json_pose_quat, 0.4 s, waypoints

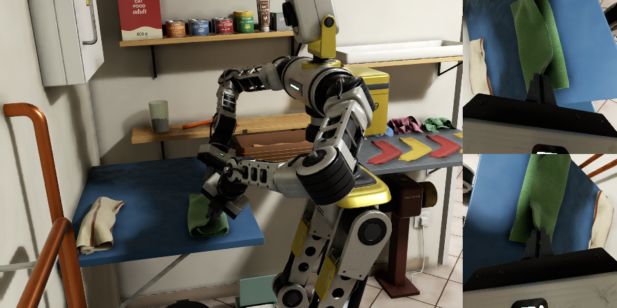R 358 -101 49, 38 50 -78, 73 36 58, 5. L 371 95 48, 31 -54 -78, -68 45 -58, 5. Base. Camera 483 1213 588, -14 -94 -31, -98 17 -5
{"right": {"position": [0.358, -0.101, 0.049], "rotation": [0.045, 0.461, 0.823, 0.329], "gripper": 0.005}, "left": {"position": [0.371, 0.095, 0.048], "rotation": [0.025, -0.408, 0.850, -0.332], "gripper": 0.005}, "base": [0.000, 0.000, 0.000]}

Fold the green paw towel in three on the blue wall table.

{"right": {"position": [0.352, -0.100, 0.041], "rotation": [0.131, 0.404, 0.837, 0.344], "gripper": 0.007}, "left": {"position": [0.365, 0.097, 0.038], "rotation": [0.105, -0.350, 0.862, -0.351], "gripper": 0.006}}
